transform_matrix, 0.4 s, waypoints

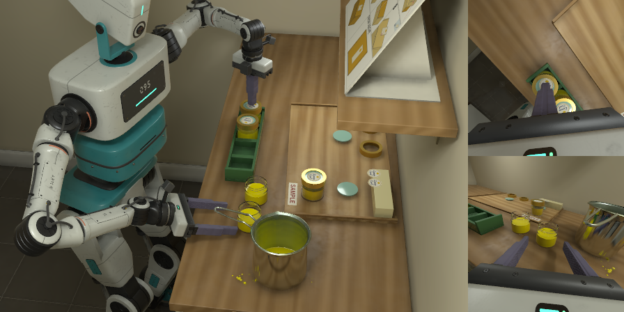R 437 -71 46, 67 65 -34, 70 -72 0, 92. L 266 419 98, 0 0 -100, 99 -16 0, 0. Base. Camera 1087 -1220 1290, -38 69 -61, 88 47 -1
right matrix: 0.246 0.697 0.673 0.437 0.240 -0.717 0.654 -0.071 0.939 0.001 -0.344 0.046; gripper: 0.092
left matrix: 0.165 0.986 0.000 0.266 0.986 -0.165 0.004 0.419 0.004 -0.001 -1.000 0.098; gripper: 0.000
base: 0.000 0.000 0.000

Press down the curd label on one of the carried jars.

left matrix: 0.164 0.986 0.003 0.264 0.986 -0.164 0.005 0.416 0.005 0.002 -1.000 0.089
